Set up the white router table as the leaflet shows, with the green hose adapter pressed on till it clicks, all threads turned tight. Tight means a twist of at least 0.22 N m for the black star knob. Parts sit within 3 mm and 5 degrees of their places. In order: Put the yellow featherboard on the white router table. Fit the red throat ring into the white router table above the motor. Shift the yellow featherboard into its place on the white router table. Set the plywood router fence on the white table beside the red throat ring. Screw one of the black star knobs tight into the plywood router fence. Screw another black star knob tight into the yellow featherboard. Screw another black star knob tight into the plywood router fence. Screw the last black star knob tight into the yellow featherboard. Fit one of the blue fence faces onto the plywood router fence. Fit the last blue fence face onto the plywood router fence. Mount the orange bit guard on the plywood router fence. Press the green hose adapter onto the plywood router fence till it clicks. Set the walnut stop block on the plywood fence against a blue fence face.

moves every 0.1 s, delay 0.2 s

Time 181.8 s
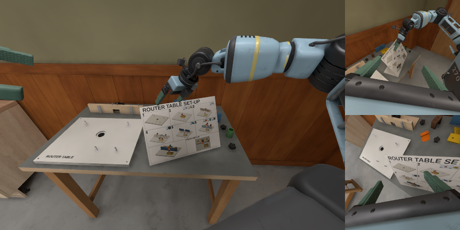C536 R501568373458585533579517559110e588514315 L436517306575540553549520415110e367558242

R527498512504505487500
R523495510504504489500
R520496508503503491500e497490495
R517497506502503493500
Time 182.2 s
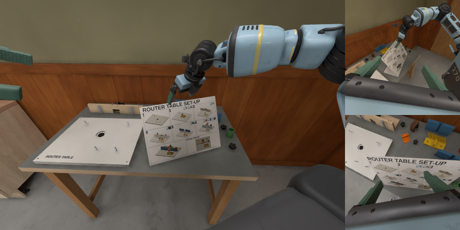C536 R513567378477589540584497554110e588508313 L437516305575540553549520415110e367558242

R512496505502503494500
R507498503
R504499501501501498500
hold
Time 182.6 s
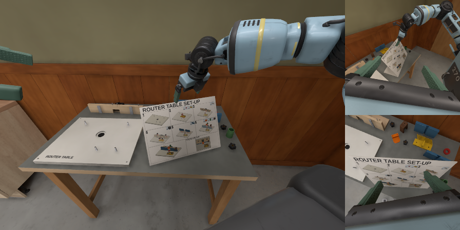C536 R518566380486589543586489550110e587506311 L437516305575540553549520415110e367558242

R500500500500500500500
hold
hold
B502500500
B509500502
